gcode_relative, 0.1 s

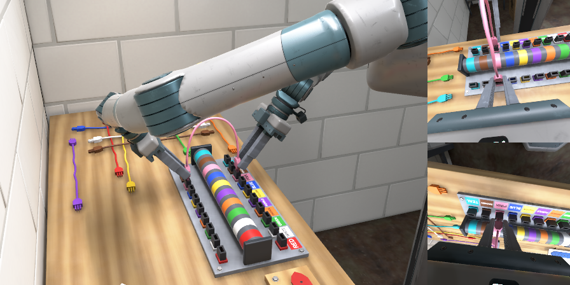R 429 31 66, 46 38 -80, -64 77 0, 23. L 557 137 67, -48 -40 -78, -64 77 0, 23. Base. Camera 69 1084 710, 34 -82 -46, -92 -38 -1

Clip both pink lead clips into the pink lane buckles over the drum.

T1 G91 G1 X0.3 Y0.1 Z-4.0 A0.0 B0.0 C0.0 S0.0
T2 G91 G1 X-0.4 Y0.0 Z-4.0 A0.0 B0.0 C0.0 S0.3
